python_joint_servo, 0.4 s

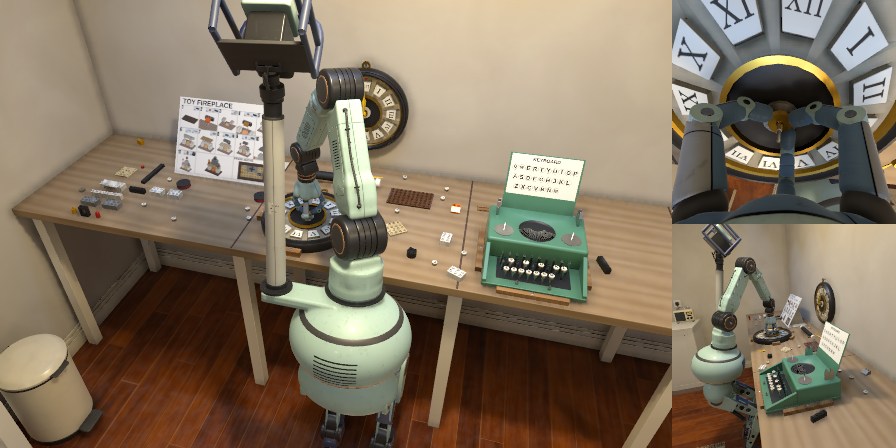R joints -39 18 123 -14 30 161, 287 253 815, 1 1 -100, -36 -93 -1, 19, tips 0 -22 132, 11 8 130, -12 12 131. Torso joints 182. Base. Camera -1063 -244 1858, 77 23 -60, 27 -96 -2
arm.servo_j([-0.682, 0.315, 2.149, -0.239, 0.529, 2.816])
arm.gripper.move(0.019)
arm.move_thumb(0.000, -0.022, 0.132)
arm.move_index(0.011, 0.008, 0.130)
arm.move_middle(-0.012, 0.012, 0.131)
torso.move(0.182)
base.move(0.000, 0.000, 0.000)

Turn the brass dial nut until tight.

arm.servo_j([-0.684, 0.317, 2.148, -0.244, 0.528, 2.820])
arm.gripper.move(0.027)
arm.move_thumb(0.000, -0.026, 0.132)
arm.move_index(0.014, 0.009, 0.130)
arm.move_middle(-0.015, 0.015, 0.131)
